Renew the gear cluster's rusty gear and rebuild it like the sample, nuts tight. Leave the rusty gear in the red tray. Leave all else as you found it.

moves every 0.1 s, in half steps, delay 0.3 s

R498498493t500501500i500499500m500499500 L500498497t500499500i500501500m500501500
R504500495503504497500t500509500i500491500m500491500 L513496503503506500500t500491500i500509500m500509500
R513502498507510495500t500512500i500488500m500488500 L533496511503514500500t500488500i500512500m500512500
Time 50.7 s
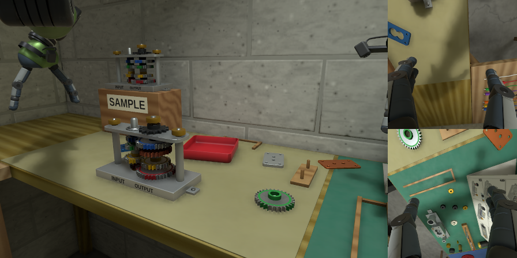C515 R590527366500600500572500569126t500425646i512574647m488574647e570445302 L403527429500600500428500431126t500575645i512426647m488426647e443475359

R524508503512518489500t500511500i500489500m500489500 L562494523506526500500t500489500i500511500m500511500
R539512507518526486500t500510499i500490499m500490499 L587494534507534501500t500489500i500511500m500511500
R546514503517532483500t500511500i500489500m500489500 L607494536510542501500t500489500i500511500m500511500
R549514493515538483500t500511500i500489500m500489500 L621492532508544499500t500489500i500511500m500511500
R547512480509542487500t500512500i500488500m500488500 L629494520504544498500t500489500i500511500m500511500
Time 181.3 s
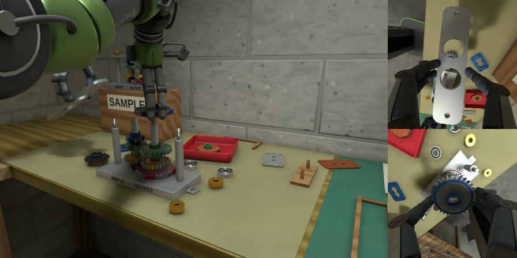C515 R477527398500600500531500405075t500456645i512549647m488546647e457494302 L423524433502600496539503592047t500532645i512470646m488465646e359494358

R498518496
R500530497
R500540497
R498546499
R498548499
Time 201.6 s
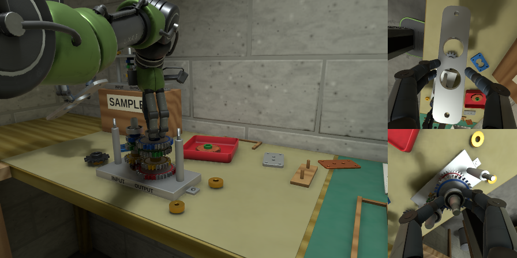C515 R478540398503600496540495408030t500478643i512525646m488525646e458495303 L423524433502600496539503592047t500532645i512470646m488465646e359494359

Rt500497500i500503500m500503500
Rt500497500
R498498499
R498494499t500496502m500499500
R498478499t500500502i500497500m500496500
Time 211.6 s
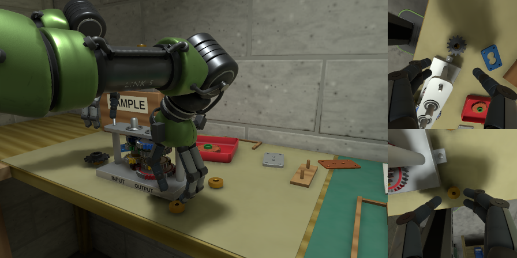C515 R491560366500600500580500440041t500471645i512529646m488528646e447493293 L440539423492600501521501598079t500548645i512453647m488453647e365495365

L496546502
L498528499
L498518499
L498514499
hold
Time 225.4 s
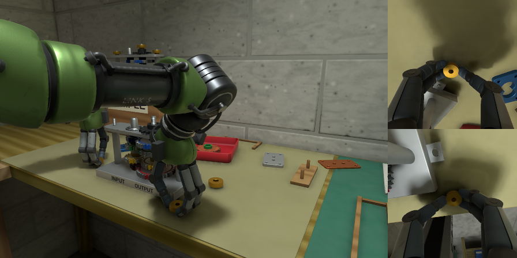C515 R491567366500600500580500440019t500483643i512520646m488518645e447493294 L433567427500600500515500599019t500518644i512482646m488481646e360494362

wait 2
R498484499 L498484499
R498466499 L498466499
R499440502500498500500 L500438497502496501500
R498416506 L503412497500494500500
R498396517500496500500 L509390492500490500500
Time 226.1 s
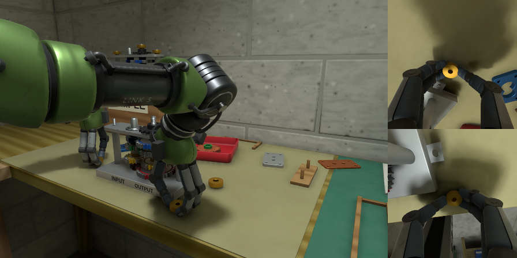C515 R491567366500600500580500440019t500483643i512520646m488518646e447493294 L433567427500600500515500599018t500517643i512481646m488481646e360494362

R499386531500496500500 L516378488500488500500
R501386554500494500500 L532378475499484502500
R500394572500494500500 L549386466499480502500
R503406585500494500500 L568406453499476502500
R503420588500494500500 L578428448500474500500
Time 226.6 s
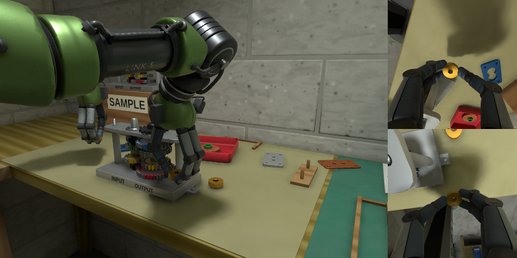C515 R491550368501600500581500442019t500483643i512520646m488518646e447493294 L435549426501600501510499599018t500517643i512481646m488481646e360494362

R500448572500494503500 L568460453500480500500
R498476551 L549486463500486500500t500471484m500529486
R496500526t500528486i500471487 L525504477
R498510509 L509512489
R499510502501500498500 L501510496498498499500
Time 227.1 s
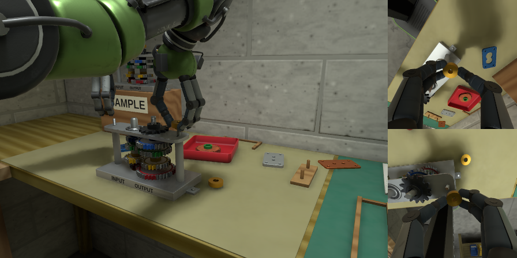C515 R492531385501600500584500445019t500483643i512520646m488518646e458495306 L448530418500600501494499600018t500517643i512481646m488481646e371494368

L498506499
hold
hold
hold
hold
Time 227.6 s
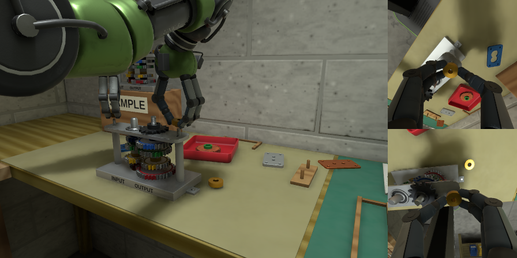C515 R492532388500600500584500446019t500483643i512519646m488518646e460494308 L451532415500600500491500600019t500517643i512482646m488481646e374494368

R496498499498500496500 L497498500496500499500
R496498499495500490500 L494500500488500495500
R494500500495500488500 L495500503484500494500
R496502499495500490500 L495502503
R496504499 L497504500
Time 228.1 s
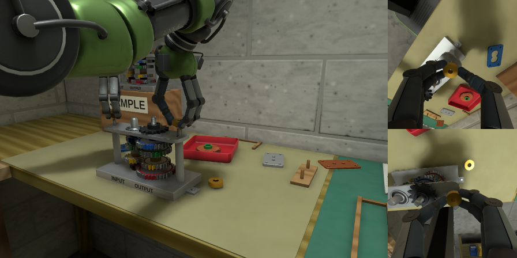C515 R492532388501600500584500446019t500483643i512519646m488518646e460494308 L451532415500600499490501600019t500517643i512481646m488481646e374494369

R498506499 L497508497
R498510499 L497512497
R500512497 L498512499
R498514499 L498512499
R498514499 L498512499t500471485m500530485
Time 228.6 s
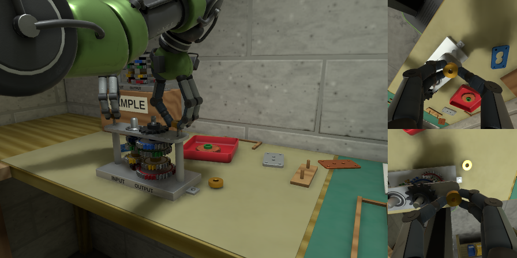C515 R491533389506600497584493446019t500483643i512519646m488518646e460494308 L451533416503600492491508599019t500517643i512482646m488481646e373494369

R498510499 L498510499
L498506499
L498502499
hold
hold
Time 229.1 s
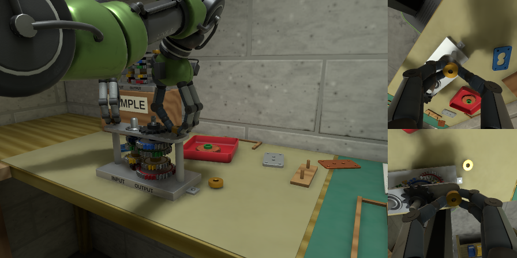C515 R491536388506600497584493446019t500483643i512519646m488518646e459495307 L451536415503600492491508599019t500517643i512482646m488481646e373494369

Rt500515494i500485495m500486495 Lt500485494i500515495m500516494
Rt500501500i500499500m500499500 Lt500501500i500501500m500501500
R498502499t500499500i500501500m500501500 Lt500501500i500499500m500499500
Rt500498500i500502500m500503500 Lt500502500i500497500m500497500
Rt500497500i500503500m500503500 Lt500503500i500497500m500497500
Rt500494501i500505500m500506500 Lt500506501i500494500m500494500
Rt500492501i500506500m500506500 Lt500508501i500493500m500494500
R498498499t500494501i500504500 Lt500506501i500495500m500496500
Rt500495501 Lt500504501i500498500
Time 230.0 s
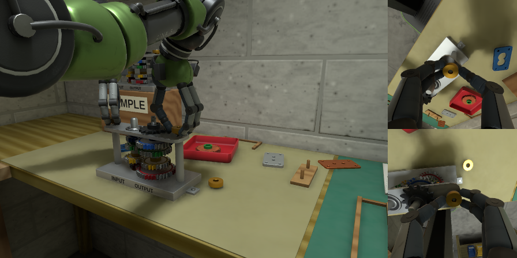C515 R491536388506600497584493446025t500480643i512522646m488521646e459495307 L451536415503600492491508599025t500520644i512478646m488478646e373494369

Rt500494502
R501498498t500492502i500502500m500502501 L498498496t500503501i500499500m500498500
R507494495t500491502 L501496487502500501500
R512492492500500503500t500491501 L502494480503500503500
R516492490t500492501m500501500 L503492479505500504500i500499500
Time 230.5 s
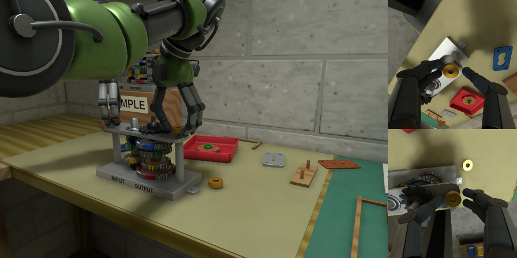C515 R492536388506600497584493446035t500475644i512527646m488527646e459495307 L451536415503600492491508599038t500528645i512472646m488473646e373494369

R529492491500500503500 L511492470505500504500
R546496493t500501500 L526494459
R557498499t500504500 L537498452
R560500505t500509499 L544500453t500492499
R542500497t500513498 L526500464t500487498
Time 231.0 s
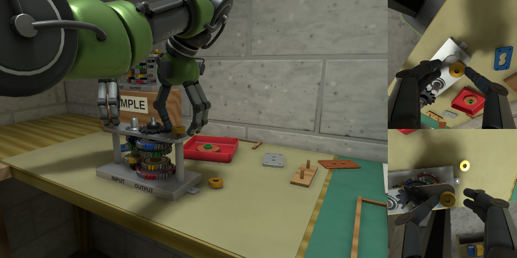C515 R495535387505600497584495446047t500465646i512529646m488529647e460494308 L452535412501600495490505599044t500532646i512471646m488471646e373494368

R509500478t500513498 L494500476t500485498
R474498466t500505499 L461498495t500491498
R448498462t500499500 L438498512t500499500
R435500464t500495501 L431500524t500504501
R432502472t500488503 L430504531t500511503
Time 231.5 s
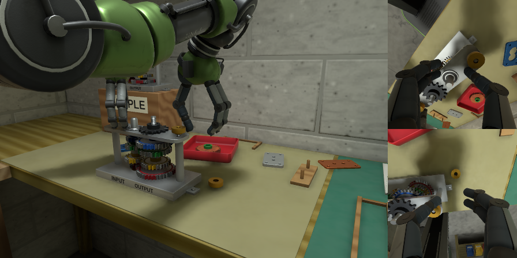C515 R504535387504600497584495446041t500471645i512529646m488529647e463494312 L458535405500600495491505599041t500529645i512471646m488471646e376494368

R450504490t500483504 L454506528t500518504
R485502517t500483504 L494506522t500523505
R525502532t500494501 L537504506t500520503
R552502538t500501500 L563502489t500504501
R562500533t500505499 L568500477t500496500
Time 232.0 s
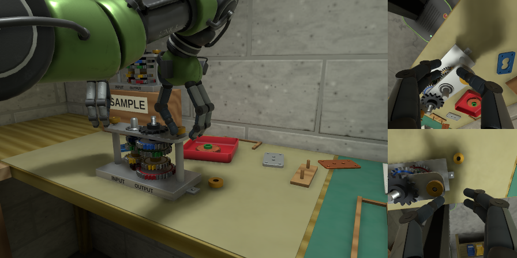C515 R494535380505600498584495446040t500472645i512529646m488529647e457494304 L446535407500600495491505599032t500520643i512471646m488471646e367495366

R564500524t500511499 L563498468t500489499
R544500504t500516498 L538498469t500483498
R509500481t500515498 L497498479t500482498
R472496468t500505499 L460498497
R445498462t500499500 L436500513t500499500
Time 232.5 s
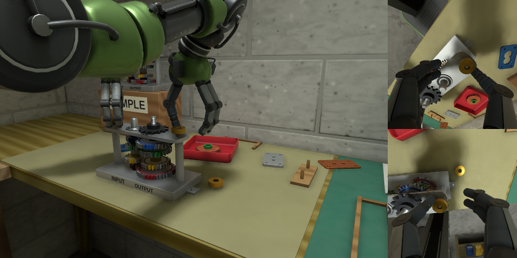C515 R501535388504600497584495447052t500461646i512529646m488529647e463494312 L456535408500600495490505599055t500543647i512471646m488471646e376494369

R435500464t500495501 L429500523t500504501
R432502472t500488503 L428504530t500512502
R453504490t500483504 L454506528t500519504
R488502516t500482504 L496506523t500523505
R525502532t500494501 L537504506t500518503
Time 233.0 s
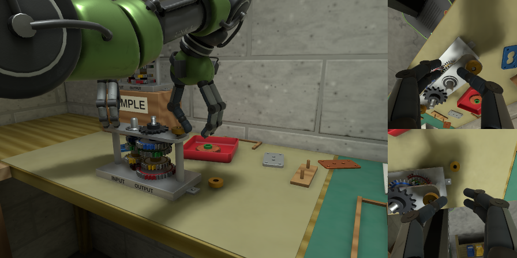C515 R500535382505600498584495446029t500483642i512529646m488529647e459494307 L452535405501600495491505600027t500515642i512471646m488471646e371494367

R552502538t500501500 L563502489t500503500
R560500534t500505499 L566500476t500495499
R563498526t500512498 L563498468t500489499
R543500506t500517498 L538498469t500483499
R507500480t500515498 L499498477t500482498
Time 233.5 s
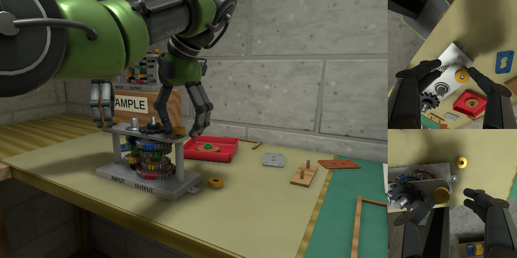C515 R496535385504600497585495447053t500459647i512529646m488529647e459495308 L450536409500600495490505599053t500541646i512471646m488471646e371494368

R471498466t500504500 L460498497t500490499
R447498461t500498500 L436498513t500499500
R435498464t500494501 L429500523t500504501
R433502470t500487503 L428504530t500512502
R453504490t500483504 L454506528t500519504
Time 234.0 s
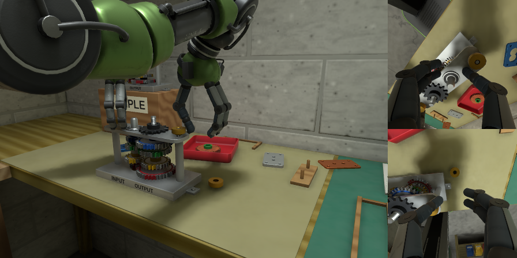C515 R504535385504600498584495446036t500476644i512529646m488529647e462494311 L457535405500600495491505599038t500526645i512471646m488471646e375494368

R487504518t500483503 L496506523t500523505
R525502532t500495501 L537504506t500518503
R552502538t500502500 L564502487t500502500
R562500533 L566500476t500495499
R563498526t500512499 L563498468t500488499
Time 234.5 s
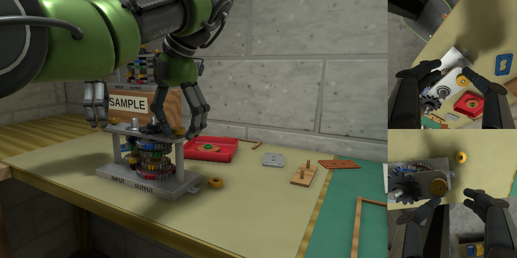C515 R493535382505600497584494447046t500466646i512529646m488529647e458495306 L446535409501600495490505599045t500533646i512471646m488471646e369494367

R543498506t500517498 L536498468t500483499
R509498481t500515498 L496498478t500482498
R471496466t500504499 L460496497t500491499
R447498461t500498500 L436498513t500499500
R435500464t500494501 L431500524t500504501
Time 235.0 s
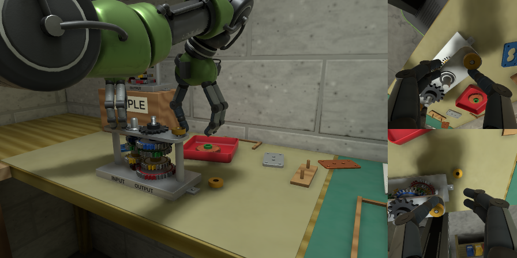C515 R504536388504600497584495446044t500468646i512529646m488529647e464494313 L458536406500600495490505599046t500534646i512471646m488471646e377494369

R434502472t500488503 L430504531t500511502
R453502490t500483504 L456506528t500518504
R487502518t500483503 L497504521t500523505
R525502532t500494501 L537502506t500519503
R552502538t500501500 L562502488t500504500
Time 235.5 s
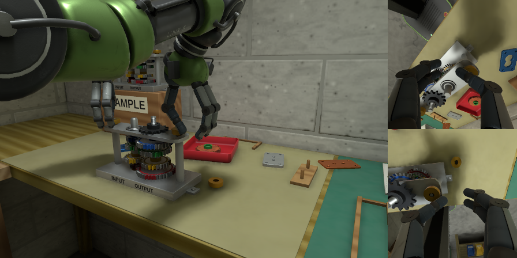C515 R497535380504600498584495446032t500480643i512529646m488529647e458494305 L449535406500600495491505599026t500514641i512471646m488471646e369494366

R551500529t500505499 L558500479t500496499
R539498516t500512499 L543498479t500489499
Rt500517498 Lt500483499
Rt500517498 Lt500481498
Rt500516497 Lt500482498
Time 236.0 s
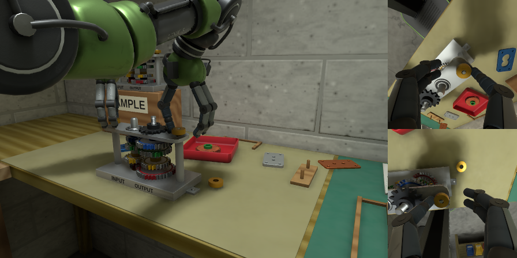C515 R498536387504600497585495447055t500457647i512529646m488529647e461494310 L452536409500600495490505599056t500544646i512471646m488471646e373494368

Rt500513498 Lt500484497
hold
R494500495t500503499 L491500498
R507500501t500499500 L505500494t500499500
R520500507t500495501 L519502487t500503501
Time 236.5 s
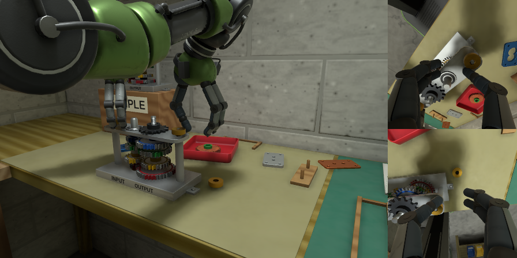C515 R502535387505600498584495446037t500475644i512529646m488529647e462494311 L457536406500600495491505599038t500526645i512471646m488471646e376494368

R511498496t500494501 L506500490t500506502
R489498482t500493501 L479500497t500508502
R462500467t500494501 L451498507t500507501
R444498461 L434498517
R427500462t500492502 L424502529t500508501
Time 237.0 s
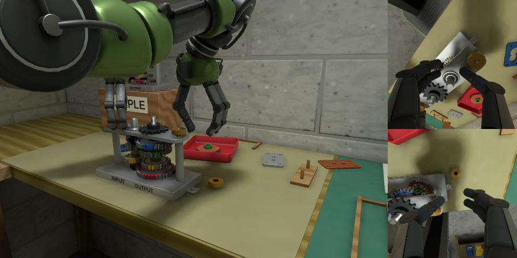C515 R504535387504600497584495446036t500476644i512529646m488529647e464494313 L458536405500600495490505599035t500523644i512471646m488471646e377494369

R420502475t500486503 L426502539t500515503
R454502504t500482504 L464504532t500522505
R502502531t500484503 L512510516t500525506
R547502541t500498500 L556506494t500509502
R570502538t500503500 L578500475t500498500
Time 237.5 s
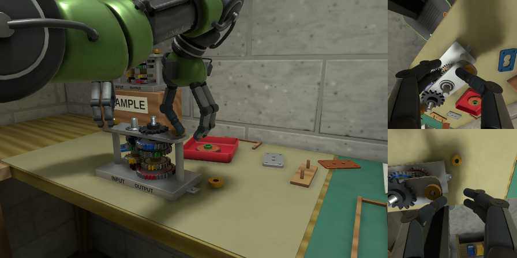C515 R495535380504600498584495446034t500478644i512529646m488529647e457494304 L448534407501600495491505600027t500515641i512471646m488471646e368494366

R572500524t500506499 L570498463t500493499
R567498506t500511499 L554498451t500487499
R529498483t500512498 L510498461t500485498
R484496470t500505499 L469496486
R447498464t500501500 L437498514t500499500
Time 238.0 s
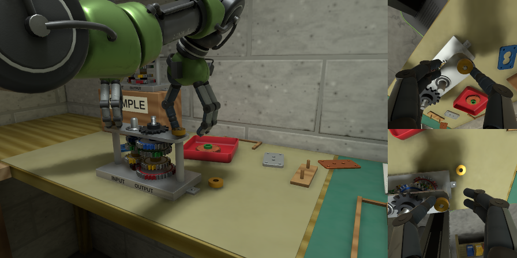C515 R502536389504600497584495447048t500464646i512529646m488529647e464494313 L457536407500600495490505599051t500539646i512471646m488471646e377494369

R431498463t500498501 L424500529
R426502472 L429502539t500506501
R430504486t500487503 L442504545t500514503
R464502511t500484503 L480502535t500520504
R508500531 L524500516t500519503
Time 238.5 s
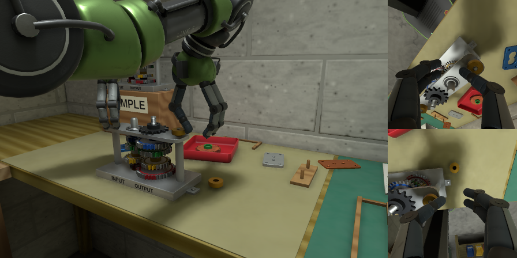C515 R499535381505600498584495446030t500482643i512529646m488529647e458494305 L451535405500600495491505599029t500517642i512471646m488471646e369494367

R548500539t500499500 L559502491t500505501
R566500537t500502500 L575500473t500498500
R571500525t500506499 L567498460t500493499
R567500509t500513499 L554498451t500487499
R531498482t500514498 L515498462t500483498
